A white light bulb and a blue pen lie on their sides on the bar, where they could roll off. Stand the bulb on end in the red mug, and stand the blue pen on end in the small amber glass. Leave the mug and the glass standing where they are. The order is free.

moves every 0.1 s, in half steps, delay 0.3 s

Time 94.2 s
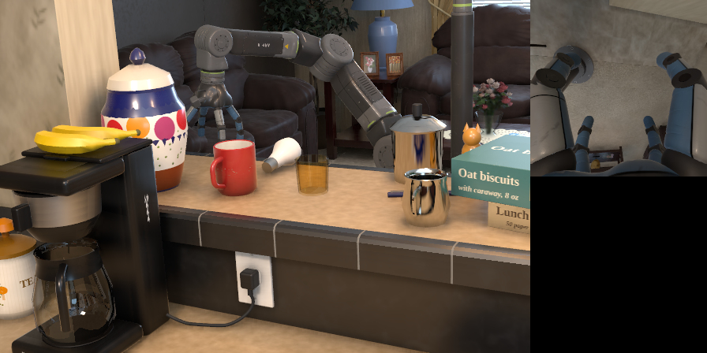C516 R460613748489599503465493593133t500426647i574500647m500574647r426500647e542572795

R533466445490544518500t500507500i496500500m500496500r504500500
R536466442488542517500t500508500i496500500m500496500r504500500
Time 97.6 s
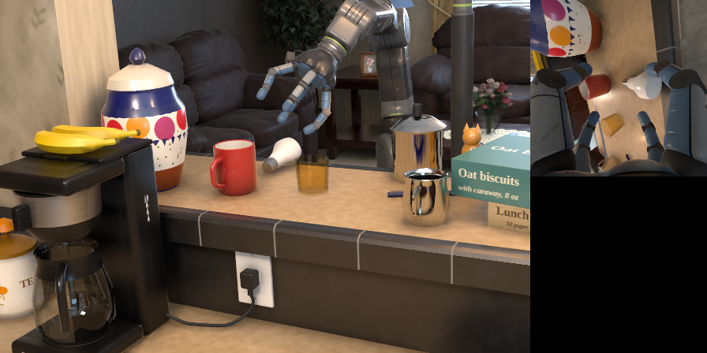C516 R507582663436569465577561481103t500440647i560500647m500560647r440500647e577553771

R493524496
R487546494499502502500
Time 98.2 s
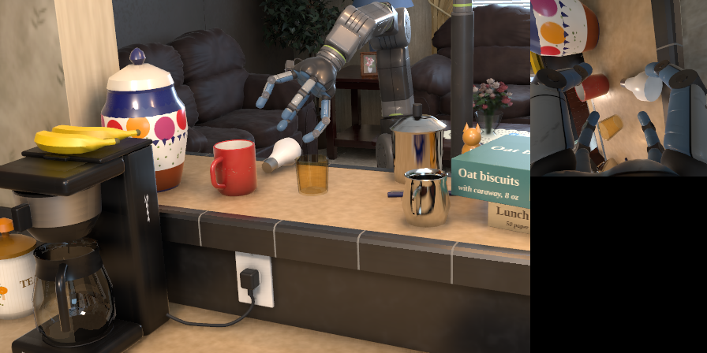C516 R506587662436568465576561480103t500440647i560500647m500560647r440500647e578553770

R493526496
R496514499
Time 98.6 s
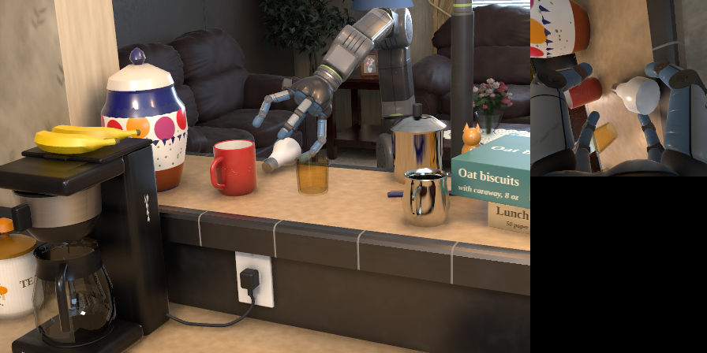C516 R504596661436568465576562480103t500440647i560500647m500560647r440500647e578553768

hold
Rt500502500i498500500m500498500r502500500
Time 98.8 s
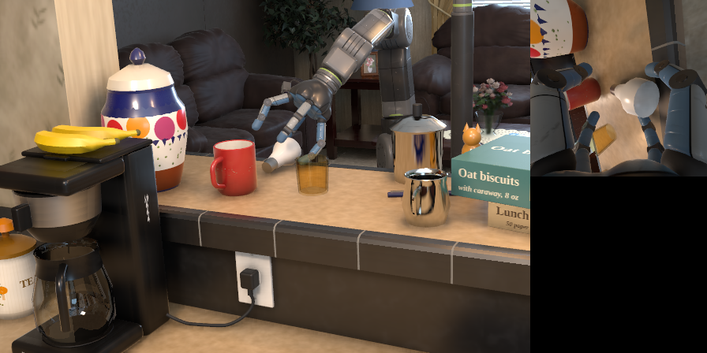C516 R503597661436568465576562480103t500440647i560500647m500560647r440500647e578553768

Rt500508500i492500500m500492500r508500500
Rt500511500i489500500m500489500r511500500
Rt500510500i489500500m500489500r511500500
Rt500511500i488500500m500488500r512500500
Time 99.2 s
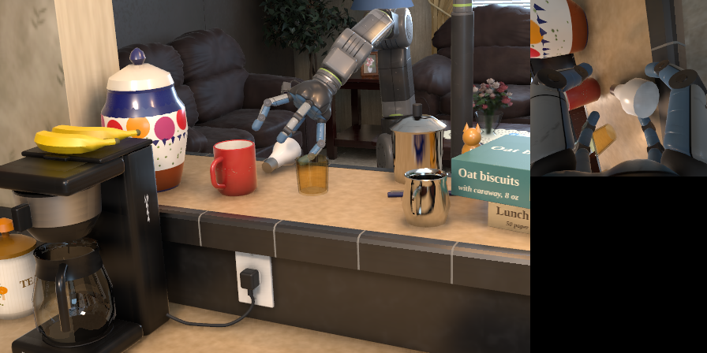C516 R503597661436568465576562480099t500443647i558500647m500558647r442500647e578553768

Ri492500500m500492500r508500500
Rt500503499i495500499m500495499r505500499
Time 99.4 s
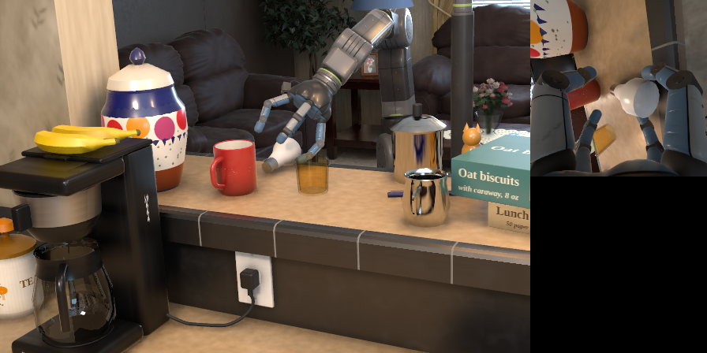C516 R503597661436568465576562480087t500449647i552500647m500552647r448500647e578553768

Rt500504498i491501498m501491498r507500498
Rt500507497i485501496m501485496r512500496
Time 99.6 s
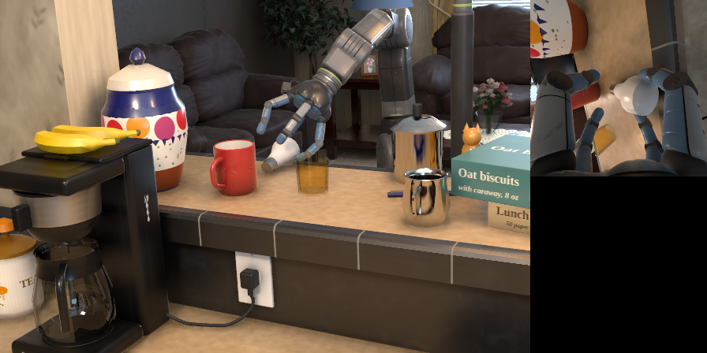C516 R503597661436568465576562480074t500456647i546499647m499546647r456500647e578553768

Rr511500497
Rt500504499
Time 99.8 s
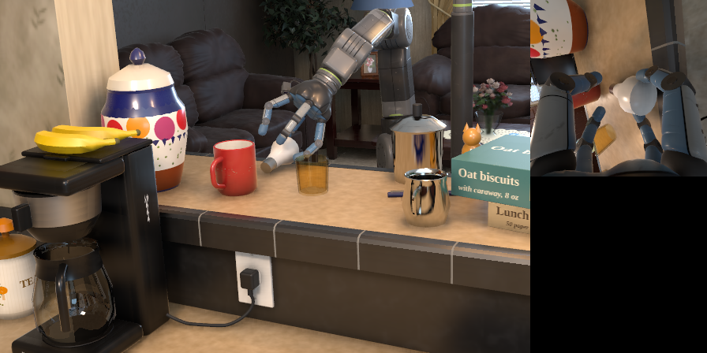C516 R503597661436568465576562480073t500457647i545498647m498546647r457500646e578553768

Ri491505498r502500500
hold
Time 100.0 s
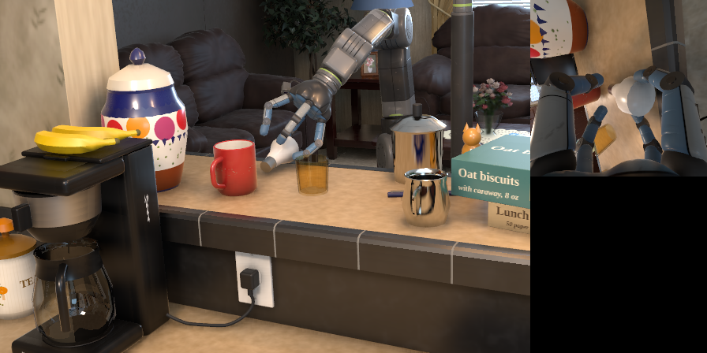C516 R503597661436568465576562480065t500462645i541496646m496542646r464500644e578553768

hold
hold
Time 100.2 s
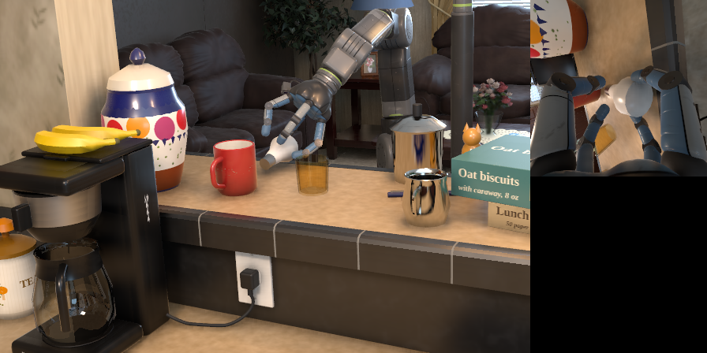C516 R503597661436568465576562480061t500464644i540494645m495541645r468500643e578553768

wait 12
R500496500
R502488501
R505474504
R509460505
R512450508
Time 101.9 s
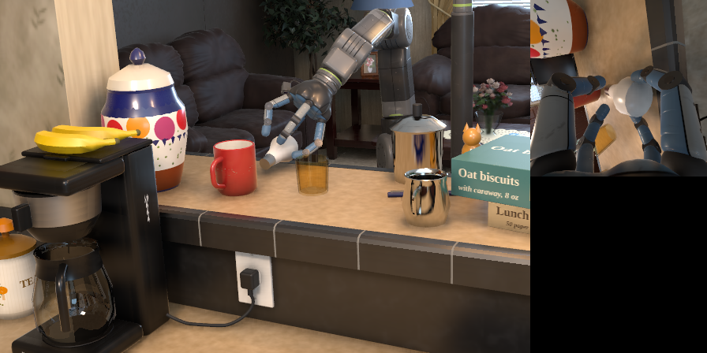C516 R503597661436568465576562480061t500464644i540494645m495541645r468500644e578553768

R514446508
R514454508
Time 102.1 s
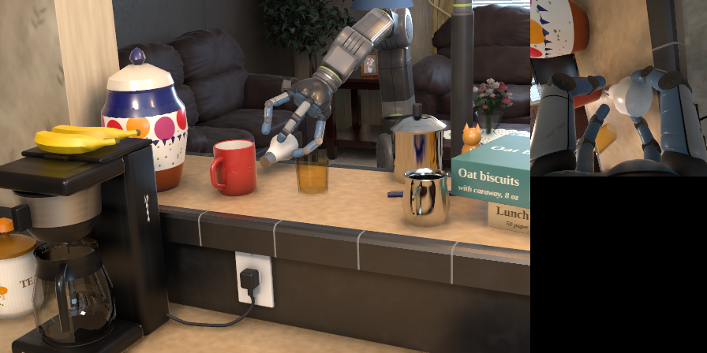C516 R504594661436568465576562480061t500464644i540494645m494541645r468500644e578553768

R511466505
hold
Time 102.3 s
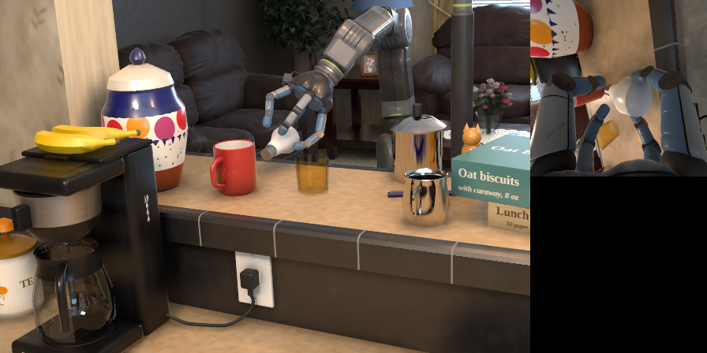C516 R505591661436568465576562480061t500464644i540494645m494541645r468500644e578553769

R502492501
hold
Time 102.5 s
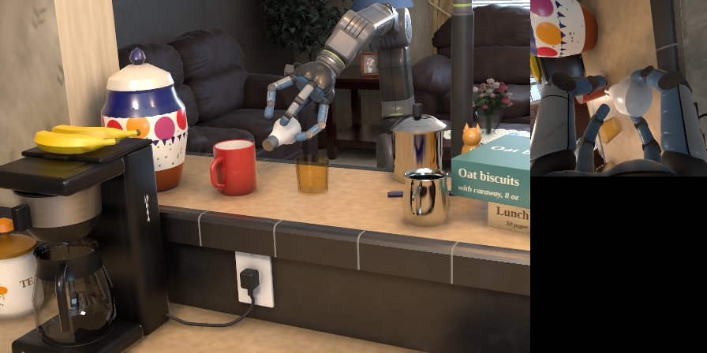C516 R506587662436568465576562480061t500464644i540494645m494541645r468500644e578553770

hold
hold
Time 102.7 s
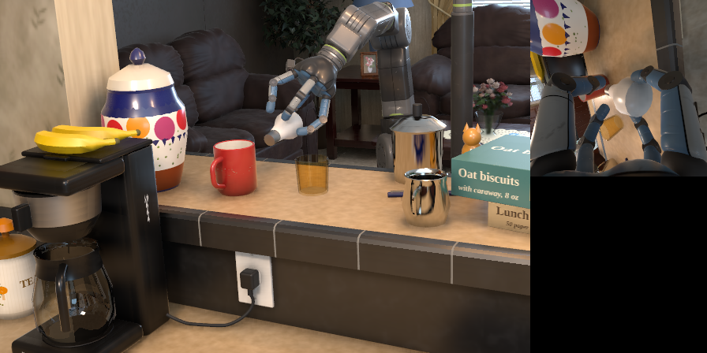C516 R507585663436568465576562480061t500464644i540494645m494541645r468500644e578553770

R499492498504498501500
R499482498507492504500
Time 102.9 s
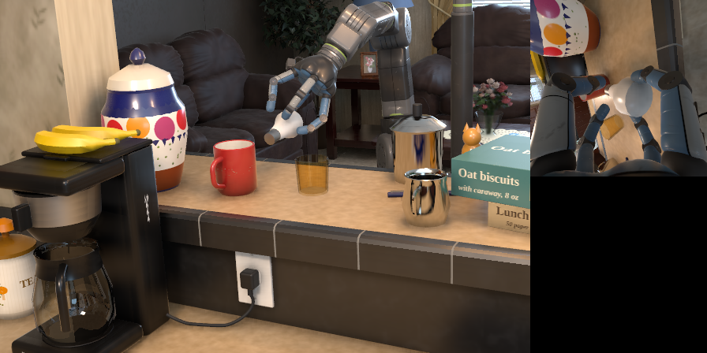C516 R507584662436568465576562480061t500464644i540494645m494541645r468500644e578553770

R498468493514484508500
R495458490521478513500
R493454483526474516500
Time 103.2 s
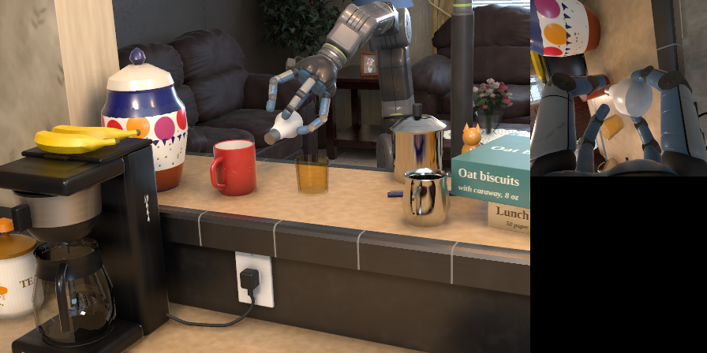C516 R507584662436568465576562480061t500464644i540494645m494541645r468500644e578553770

R491456481530472519500
R490462478532470520500
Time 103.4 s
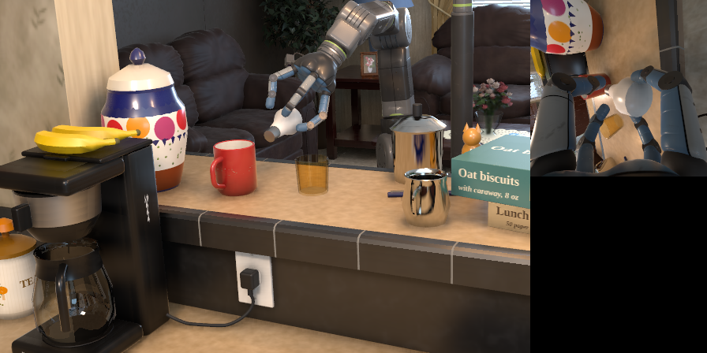C516 R506582662436568465575564485061t500464644i540494645m494541645r468500644e578553769

R489468474532470520500
R487472473532470520500
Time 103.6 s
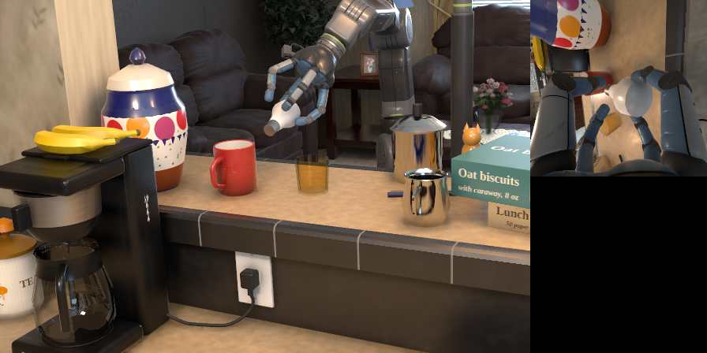C516 R506578661435568465573568496061t500464644i540494645m494541645r468500644e578553767

R485476473530470519500
R485480473530470519500
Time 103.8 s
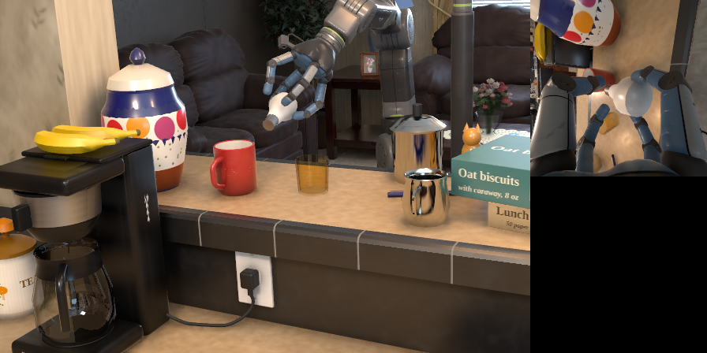C516 R505574658434567466568573512061t500464644i540494645m494541645r468500644e579553762

R486482471530470519500
R487484469532470520500
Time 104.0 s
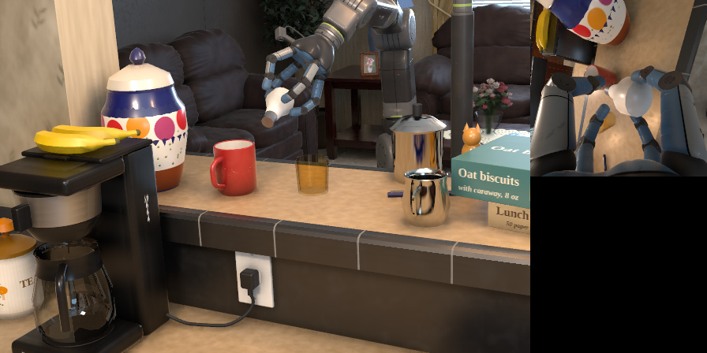C516 R504571656433566466562575524061t500464644i540494645m494541645r468500644e580553759

R487484469532470520500
R484488470532470520500
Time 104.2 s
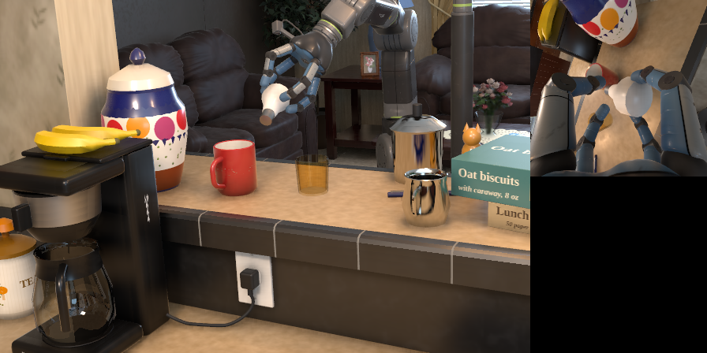C516 R502569654433565466555575536061t500464644i540494645m494541645r468500644e580553755

R484488470532472520500
R485492468532472518500
